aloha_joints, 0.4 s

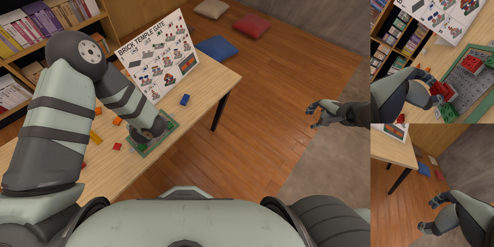R joints 138 102 60 123 78 17 -61, 390 -442 939, -2 0 -100, 98 -17 -2, 44, tips 13 11 104, 20 67 105, 5 68 105, -8 34 55. L joints 111 -1 32 124 67 25 72, 404 190 796, 1 2 -100, -74 -67 -1, 26, tips 13 -20 104, 20 -59 105, 6 -59 105, -8 -36 47. Torso joints 708. Base. Head 0 62. Camera 115 -1 1424, 47 0 -88, 0 -100 0
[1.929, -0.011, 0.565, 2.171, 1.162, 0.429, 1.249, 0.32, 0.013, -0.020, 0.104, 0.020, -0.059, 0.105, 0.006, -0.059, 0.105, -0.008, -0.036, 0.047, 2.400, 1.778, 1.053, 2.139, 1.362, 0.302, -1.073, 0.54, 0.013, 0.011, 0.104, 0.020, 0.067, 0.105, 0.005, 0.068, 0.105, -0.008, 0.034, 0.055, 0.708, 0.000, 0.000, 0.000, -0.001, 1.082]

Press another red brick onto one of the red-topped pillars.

[1.899, -0.014, 0.546, 2.129, 1.151, 0.444, 1.238, 0.13, 0.015, -0.047, 0.094, 0.019, -0.044, 0.101, 0.004, -0.045, 0.100, -0.008, -0.036, 0.047, 2.400, 1.776, 1.051, 2.138, 1.360, 0.302, -1.072, 0.54, 0.013, 0.011, 0.104, 0.020, 0.068, 0.105, 0.006, 0.068, 0.105, -0.008, 0.034, 0.055, 0.708, 0.000, 0.000, 0.000, -0.001, 1.082]
